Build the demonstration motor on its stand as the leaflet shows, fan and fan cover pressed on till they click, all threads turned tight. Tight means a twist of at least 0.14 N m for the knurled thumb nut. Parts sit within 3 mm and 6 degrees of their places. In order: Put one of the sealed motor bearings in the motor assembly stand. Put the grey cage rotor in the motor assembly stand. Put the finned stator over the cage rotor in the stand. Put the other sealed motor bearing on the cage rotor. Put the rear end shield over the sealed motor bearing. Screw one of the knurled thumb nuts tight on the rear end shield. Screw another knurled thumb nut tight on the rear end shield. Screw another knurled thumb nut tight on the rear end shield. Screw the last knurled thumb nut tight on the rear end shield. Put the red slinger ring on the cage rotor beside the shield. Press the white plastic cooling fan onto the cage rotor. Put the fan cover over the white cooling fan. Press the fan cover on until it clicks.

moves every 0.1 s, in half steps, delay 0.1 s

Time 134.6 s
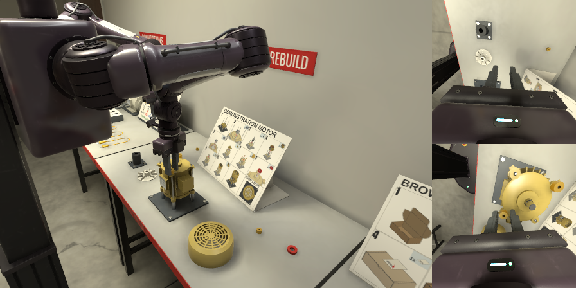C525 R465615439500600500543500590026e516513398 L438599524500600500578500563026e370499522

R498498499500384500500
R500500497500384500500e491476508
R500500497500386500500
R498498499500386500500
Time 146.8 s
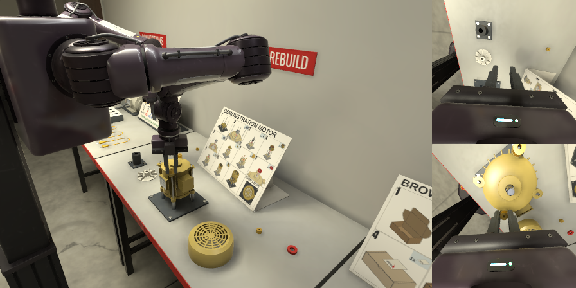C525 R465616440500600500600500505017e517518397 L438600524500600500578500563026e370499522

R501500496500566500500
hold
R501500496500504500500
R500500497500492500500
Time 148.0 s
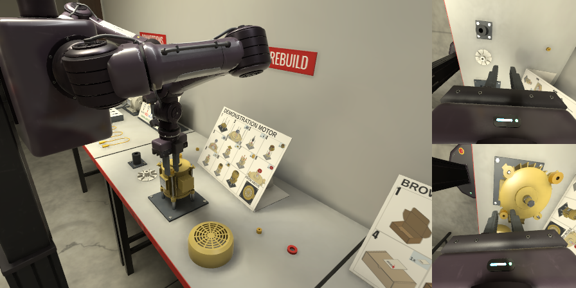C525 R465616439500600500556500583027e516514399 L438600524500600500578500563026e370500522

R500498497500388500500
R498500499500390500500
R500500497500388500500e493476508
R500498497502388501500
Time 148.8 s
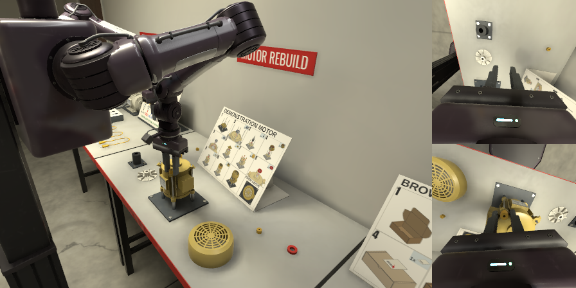C525 R465616439500600500410500543027e512503402 L438599524500600500578500563026e370500522

R500498497500390500500
R500498497500388500500
R500500497500388500500e496492502
R500500497500388500500
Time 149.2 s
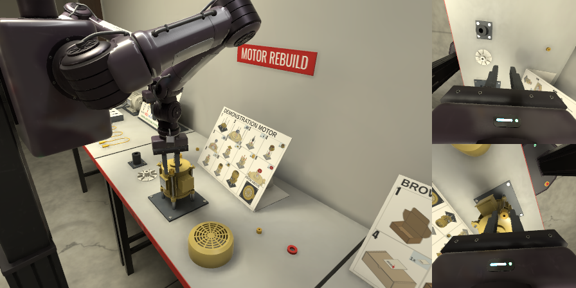C525 R465616439500600500408500460027e509498405 L438599524500600500578500563026e370500522

R500498497500388500500e501504498
R500498497500388500500
R500500497500388500500e505502497
R500500497500388500500e505506497
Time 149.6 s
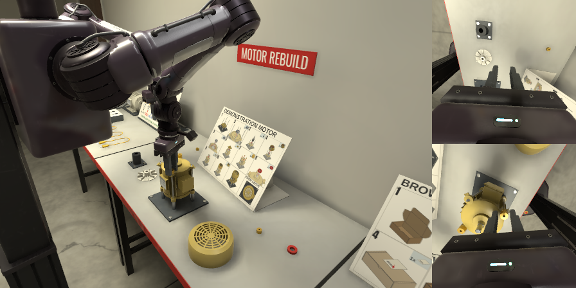C525 R465616439500600500471500404027e509497405 L438599524500600500578500563026e370500522

R500500497500390500500
R500498497500396500500
R500498497500436500500
R497500497500478500500
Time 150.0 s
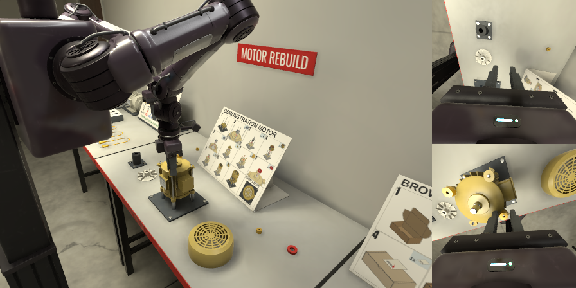C525 R465616439500600500547500411027e508496405 L438599524500600500578500563026e370500522

hold
hold
R503498497
R503496497502502501473
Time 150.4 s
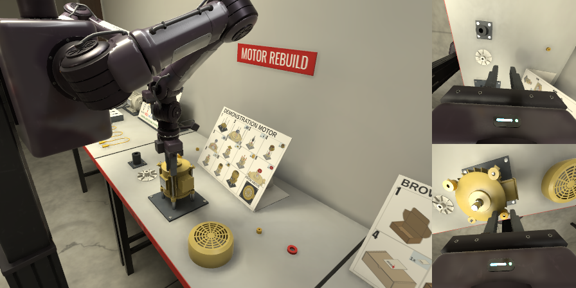C525 R465616439500600500550500414027e508495406 L438599524500600500578500563026e370500522

hold
R500498497500500500500
hold
hold
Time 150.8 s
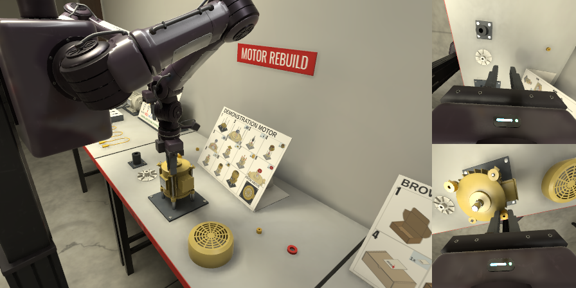C525 R465616440500600500550501413017e508495405 L438599524500600500578500563026e370500522

hold
R500500497500508500500
R500500497500550500500
R500500497500594500500
R500500497499612502500
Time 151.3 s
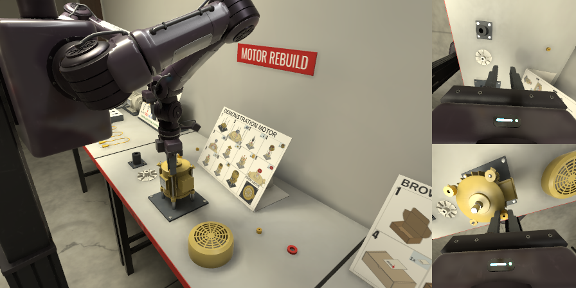C525 R465616439500600500535500406016e509496405 L438599524500600500578500563026e370500522

R500500497499616502500e515526489
R498500499500616500500
R498500499500616500500
R500498500500618500500
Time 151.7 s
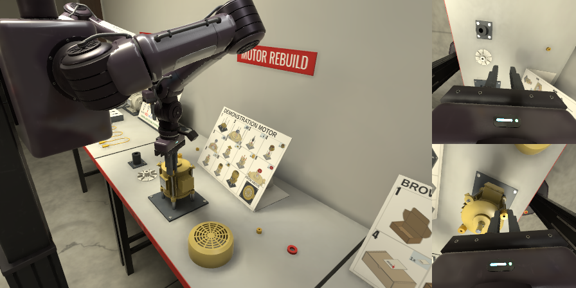C525 R465616439500600500451500413016e512502402 L438599524500600500578500563026e370500522

R500498500500618500500e511522491
R500498500500616500500
R502498501500618500500
R502498501500618500500
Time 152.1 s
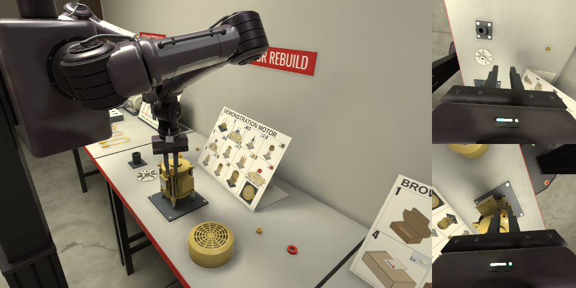C525 R465616439500600500401500484016e515508400 L438599524500600500578500563026e370500522

R503498500501616498500e508520491
R504498501501618498500
R504498501500620500500
R503498497500618500500e505520491
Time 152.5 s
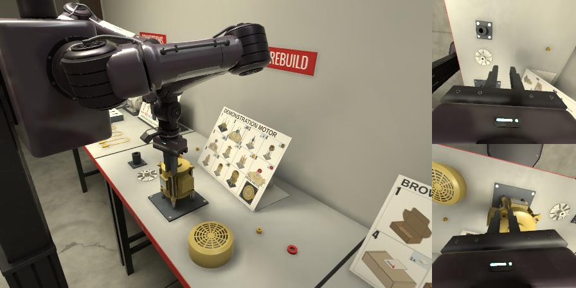C525 R465616439499600500425500567017e517513398 L438599524500600500578500563026e370500522

R501498496500614500500
R498500496500600500500
R497500497500586500500e501514498
R497500497500578500500
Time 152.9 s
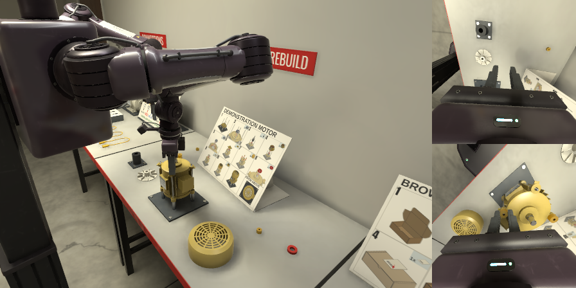C525 R465616439499600500507500600017e518518396 L438599524500600500578500563026e370500522

R498500499500576500500e499498502
R501500498500576500500e497486503
R500498500500574500500
R500498500500576500500
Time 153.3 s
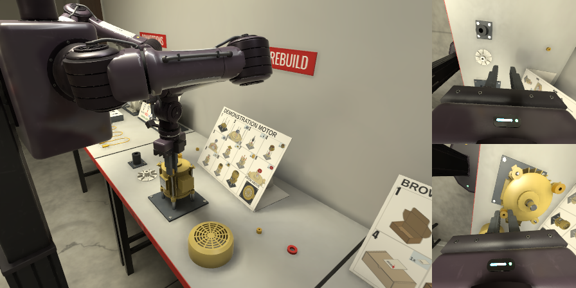C525 R465616439500600500555500584016e518518396 L438599524500600500578500563026e370501522

R500498500500578500500e503510497
R500498500500576500500e500500500
R502500501500576500500e498486506
R502500501500576500500
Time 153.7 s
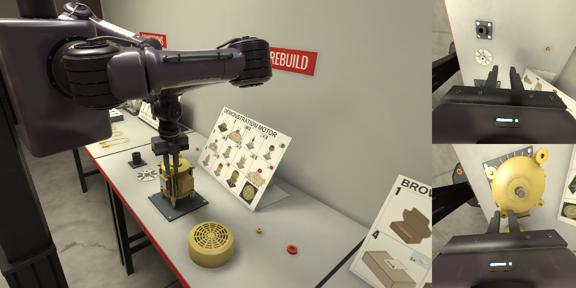C525 R465616439499600500591501541017e518519396 L438599524500600500578500563026e370500522

R503500500501574498500
R503500500501576498500e502510494 Le504502498
R503500497500572500500
R503500497500546500500
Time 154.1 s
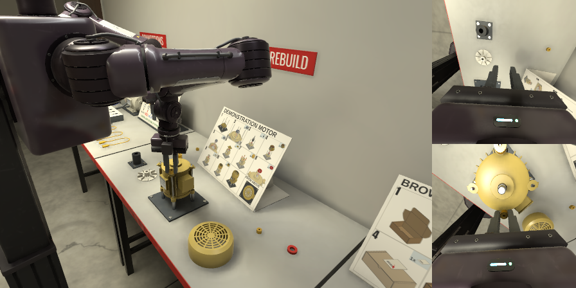C525 R465616439500600500599500485017e518519396 L438600524500600500578500563026e370499522

hold
hold
hold
R503500497500500500510
hold
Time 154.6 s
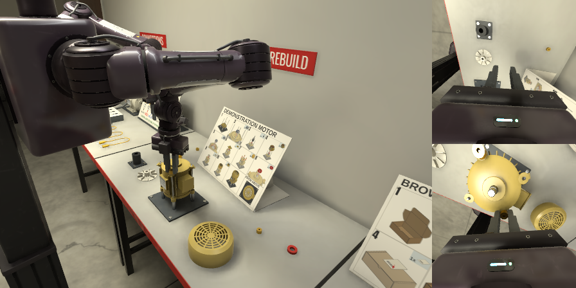C525 R465616440499600500594501465016e518520396 L438599524500600500578500563026e370499522

hold
hold
hold
R498498496
hold
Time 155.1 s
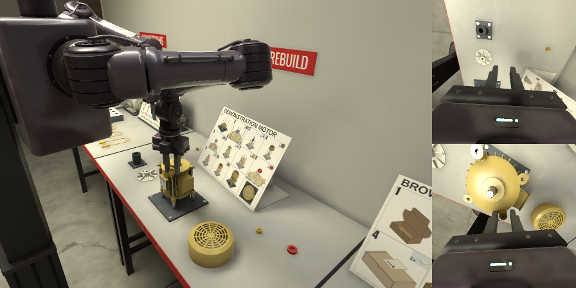C525 R466616440499600500594501465026e518520396 L438599524500600500578500563026e370499522

hold
hold
hold
R500482497500494500500
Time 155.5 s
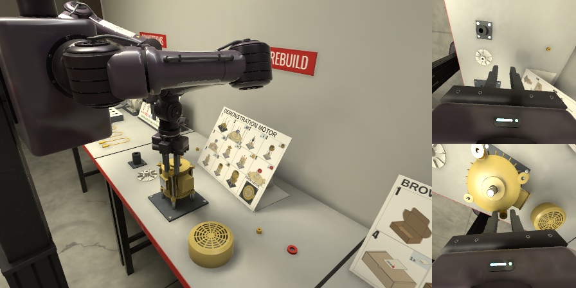C525 R465616439499600500594501465026e518520396 L438599524500600500578500563026e370499522

R504466495500486500512e500464494
R521462492501460498500e504452477
R539468483501430498500e510456455
R561486476500414500500e512464441
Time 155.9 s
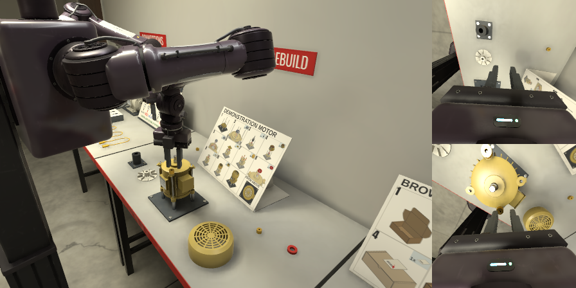C525 R469609438500600500599500488026e518514393 L438600524500600500578500563026e370500522

R577504472500408500500e512478431
R586520469500406500500e511494430
R587528467500408500500e508500433
R587534467501408498500e504504440
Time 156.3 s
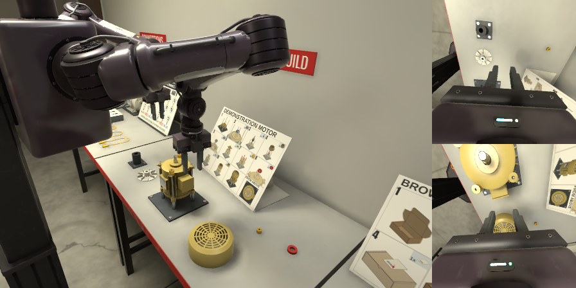C525 R486611432499600500584501554038e521509378 L438599524500600500578500563026e370499522

R590538467501410498500e502506449
R590542467500412497500
R591546468501410498500
R594550465501408498500
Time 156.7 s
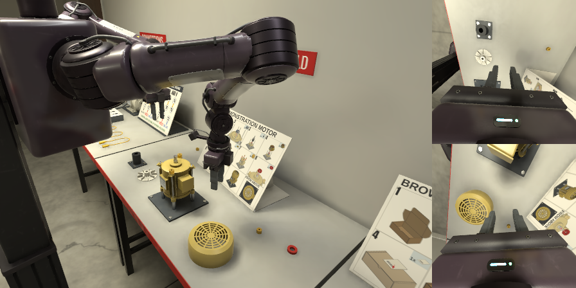C525 R506620426500600500531500595038e522510366 L438599524500600500578500563026e370499522

R595554464501406498500e500506494
R597560465500406497500
R593566470500410497500e505532510
R580574472501420498500e506558502
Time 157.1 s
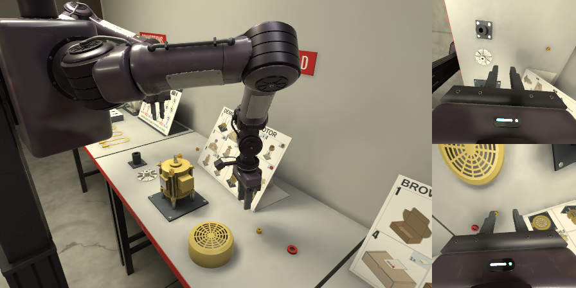C525 R528634418500600500461500592038e522512363 L438599524500600500578500563026e370499522

R557570478501442498500e503560508
R530560487501468498500e501552511
R511536496501486498500e499532510
Re501514508
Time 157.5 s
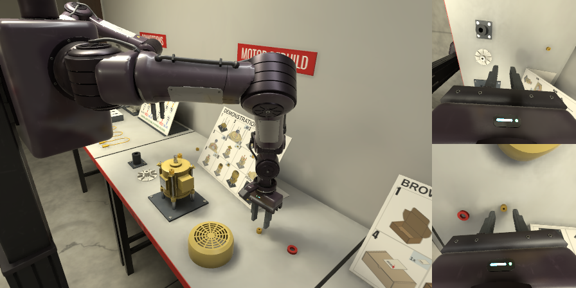C525 R539649414500600500431500572038e522524364 L439599524500600500578500563026e370500522

hold
R496498499500500500500
hold
hold
hold
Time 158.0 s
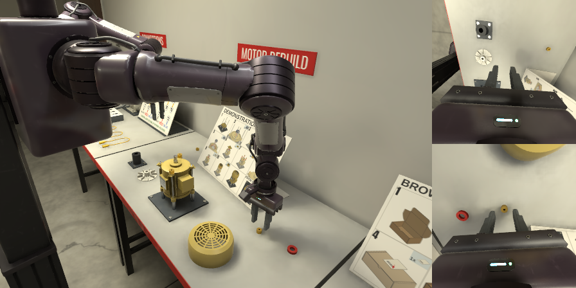C525 R539649414500600500430500571038e522525364 L438599524500600500578500563026e370499522

R497498500
R496498502
hold
hold
R497498500
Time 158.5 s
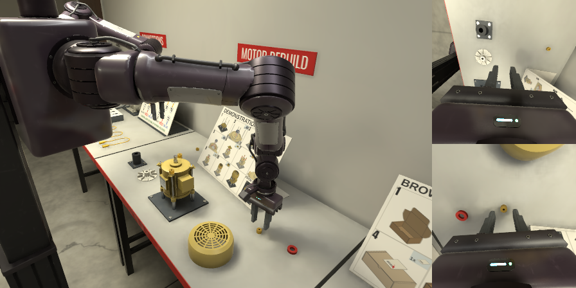C525 R539649414500600500430500571038e522525364 L438599524500600500578500563026e370499522

hold
R498502499
R497520497e499520507
R497534497e498536506
R497532497e498534509
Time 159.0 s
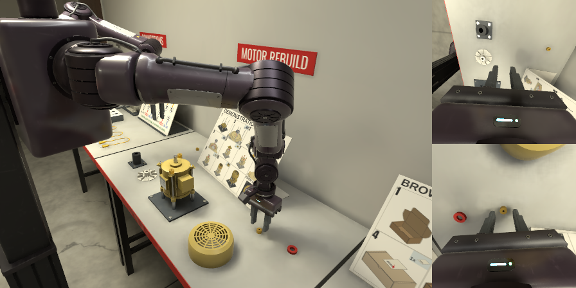C525 R539652414500600500430500571038e522527365 L438599524500600500578500563026e370499522

R498520499e498522509
R498508499
hold
hold
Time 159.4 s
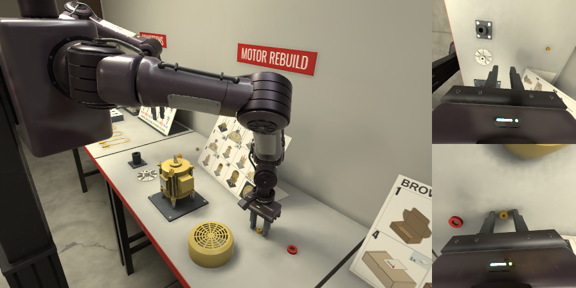C525 R539656414500600500430500571038e522532365 L438599524500600500578500563026e370499522

R498498499500500500462
hold
hold
hold
hold
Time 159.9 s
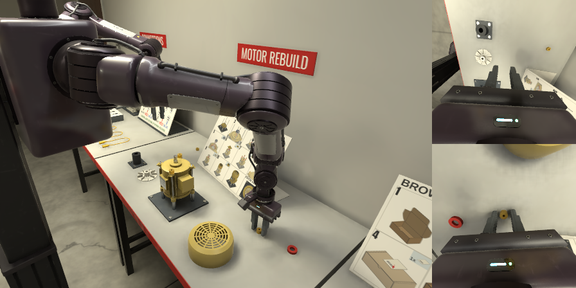C525 R539656414500600500430500571022e522532365 L438599524500600500578500563026e370499522

hold
hold
hold
R495474503500496500500e499498489
R486446507500486500500e498494469
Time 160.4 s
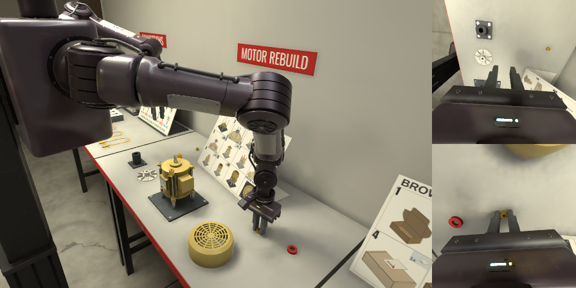C525 R539654415500600500429500570017e522531363 L438599524500600500578500563026e370499522

R468426515498462499500e500482479
R451416529498436499500e503468497
R436414543500418500500
R425420546499408502500
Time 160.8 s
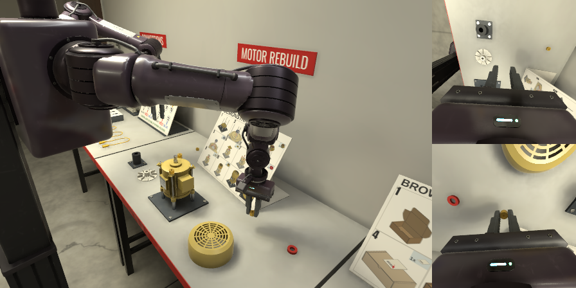C525 R531639419501600500409500541017e522527359 L438599524500600500578500563026e370499522

R423428549497402500500
R424434548497402500500
R424438548499402502500e501460554
R422440546500402500500
